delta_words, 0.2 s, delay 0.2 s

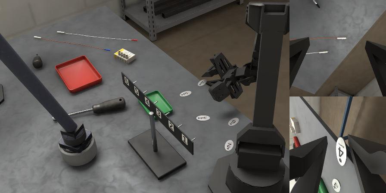R 131 769 949, -63 54 55, 45 84 -31, 24. L -519 531 1233, -8 100 -2, -90 -6 44, 66. Camera 779, -6 66 75, 100 9 0

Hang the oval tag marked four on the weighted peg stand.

R left 2 down 1 away 2 tipaway 0 close 1 L right 0
